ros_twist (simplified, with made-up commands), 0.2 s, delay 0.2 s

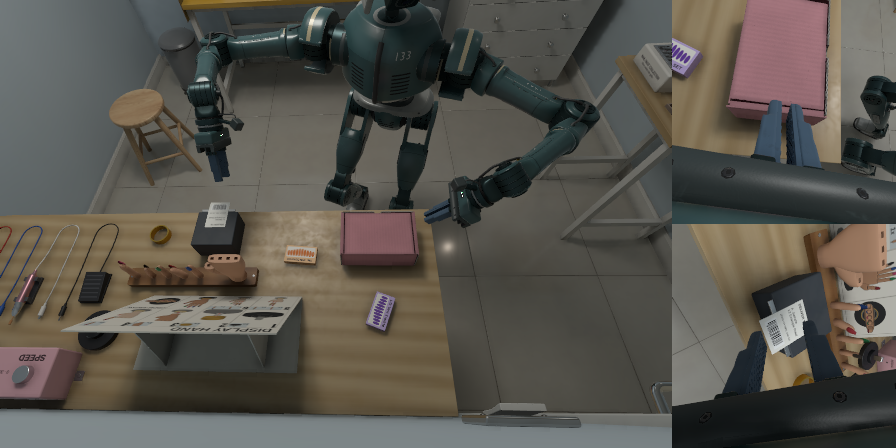R 544 -322 176, 55 25 -80, 78 20 60, 36. L 480 248 150, 22 -65 -73, -97 -25 -7, 7. Base. Camera 958 212 892, -45 -22 -87, -35 94 -5

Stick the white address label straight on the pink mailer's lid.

right_twist: {linear: {x: 0.008, y: -0.039, z: -0.043}, angular: {x: -0.06, y: -0.13, z: 0.01}}
right_gripper: {position: 0.036}
left_twist: {linear: {x: -0.001, y: 0.024, z: -0.004}, angular: {x: 0.01, y: 0.03, z: 0.07}}
left_gripper: {position: 0.000}
cmd_vel: {linear: {x: 0.000, y: 0.000}, angular: {z: 0.00}}
